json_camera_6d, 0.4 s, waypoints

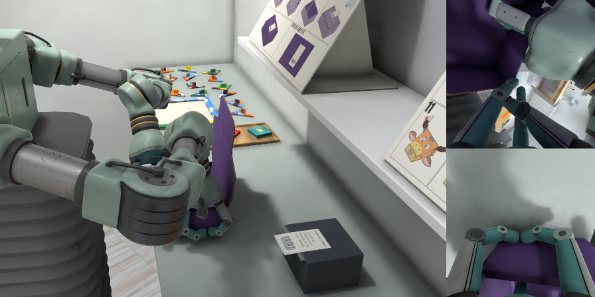R -33 184 1024, 13 89 44, -91 -7 41, 10, tips 0 -12 130, 9 3 129, -15 9 129. L -128 107 984, 24 94 -26, 82 -33 -46, 25, tips 0 -33 130, 7 -8 154, -15 -8 155. Base. Camera 1386, 1 -90 -44
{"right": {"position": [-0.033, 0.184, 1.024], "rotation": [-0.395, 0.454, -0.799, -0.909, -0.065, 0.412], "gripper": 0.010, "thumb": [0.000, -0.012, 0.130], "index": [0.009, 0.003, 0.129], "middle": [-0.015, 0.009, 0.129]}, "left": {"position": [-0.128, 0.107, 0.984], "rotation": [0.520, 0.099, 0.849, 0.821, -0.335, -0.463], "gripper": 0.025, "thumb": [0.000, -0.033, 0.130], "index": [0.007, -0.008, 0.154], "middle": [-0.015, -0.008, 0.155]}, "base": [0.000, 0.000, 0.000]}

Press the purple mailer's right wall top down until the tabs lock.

{"right": {"position": [-0.034, 0.184, 1.023], "rotation": [-0.395, 0.453, -0.799, -0.909, -0.067, 0.412], "gripper": 0.000, "thumb": [-0.001, -0.010, 0.129], "index": [0.001, 0.007, 0.125], "middle": [0.000, 0.002, 0.119]}, "left": {"position": [-0.129, 0.118, 0.991], "rotation": [0.518, 0.099, 0.850, 0.822, -0.333, -0.462], "gripper": 0.030, "thumb": [0.000, -0.033, 0.130], "index": [0.014, -0.014, 0.156], "middle": [-0.015, -0.009, 0.155]}, "base": [0.000, 0.000, 0.000]}
